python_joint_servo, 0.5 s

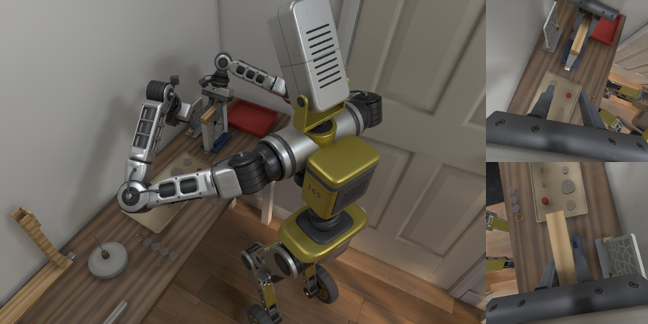R joints 69 -2 -48 62 72 -102 118, 490 69 140, -18 38 -91, 90 44 0, 23. L joints 60 60 -29 120 -85 99 -2, 404 224 242, 25 -38 -89, -83 -56 1, 45. Torso joints 388. Base. Camera -431 566 995, 56 -39 -73, -57 -82 -1
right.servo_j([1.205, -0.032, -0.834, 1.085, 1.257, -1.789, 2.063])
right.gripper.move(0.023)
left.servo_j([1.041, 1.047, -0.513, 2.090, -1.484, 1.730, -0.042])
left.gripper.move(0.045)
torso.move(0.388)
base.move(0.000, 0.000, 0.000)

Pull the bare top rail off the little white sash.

right.servo_j([1.360, -0.014, -0.834, 1.036, 1.358, -1.835, 2.142])
right.gripper.move(0.000)
left.servo_j([1.037, 1.047, -0.515, 2.092, -1.487, 1.727, -0.042])
torso.move(0.389)
